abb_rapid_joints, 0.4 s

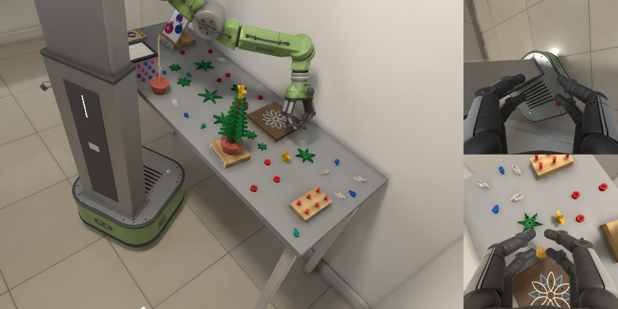R joints 72 -12 53 48 123 94 -46, 108 -670 879, -39 -33 -86, -63 77 -1, 12, tips 18 -15 146, 18 13 145, -18 16 146, -18 -16 146. L joints 100 -13 9 42 135 62 -45, -29 272 576, -33 -26 -91, 54 74 -41, 50, tips 18 33 147, 18 -33 147, -18 -33 147, -18 33 147. Torso joints 816. Base. Camera -822 -729 1630, 66 19 -73, 41 -90 13
T_ROB_R: MoveAbsJ [72.1,-11.7,53.3,47.7,123.0,93.6,-46.1], vmax, fine, tool0;
T_ROB_R: g_MoveTo 12.3;
T_ROB_R: Set_thumb [18.4,-14.9,146.1];
T_ROB_R: Set_index [18.4,13.4,145.3];
T_ROB_R: Set_middle [-18.4,15.9,146.1];
T_ROB_R: Set_ring [-18.4,-16.0,145.8];
T_ROB_L: MoveAbsJ [100.3,-13.2,8.7,42.0,135.4,62.1,-44.7], vmax, fine, tool0;
T_ROB_L: g_MoveTo 50.1;
T_ROB_L: Set_thumb [18.4,33.1,146.6];
T_ROB_L: Set_index [18.4,-33.0,146.7];
T_ROB_L: Set_middle [-18.4,-33.0,146.7];
T_ROB_L: Set_ring [-18.4,32.8,146.7];
Set_torso [815.7];
Set_base [0.0,0.0,0.0];

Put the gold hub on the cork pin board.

T_ROB_R: MoveAbsJ [59.4,-20.2,55.5,51.2,118.3,101.4,-34.6], vmax, fine, tool0;
T_ROB_R: g_MoveTo 12.1;
T_ROB_R: Set_thumb [18.4,-15.4,145.8];
T_ROB_R: Set_index [18.4,13.1,145.2];
T_ROB_R: Set_middle [-18.4,14.6,145.2];
T_ROB_R: Set_ring [-18.4,-14.7,145.3];
T_ROB_L: MoveAbsJ [100.3,-12.6,8.3,41.5,135.4,61.6,-44.3], vmax, fine, tool0;
T_ROB_L: g_MoveTo 50.2;
T_ROB_L: Set_thumb [18.4,32.9,146.5];
T_ROB_L: Set_index [18.4,-33.3,146.7];
T_ROB_L: Set_middle [-18.4,-33.3,146.7];
T_ROB_L: Set_ring [-18.4,33.1,146.7];
Set_torso [817.3];
